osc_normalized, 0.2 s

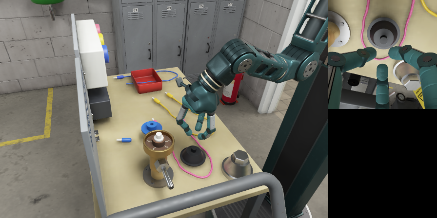R 484 16 118, 1 0 -100, -96 28 -1, 22, tips 0 -19 152, 17 10 152, -17 10 152. Camera 781 454 583, -32 -73 -60, -92 39 3

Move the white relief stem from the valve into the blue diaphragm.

[0.065, 0.012, 0.262, -0.002, 0.006, -0.001, 0.69, 0.000, -0.006, 0.003, 0.000, 0.000, 0.000, 0.000, 0.000, 0.000]
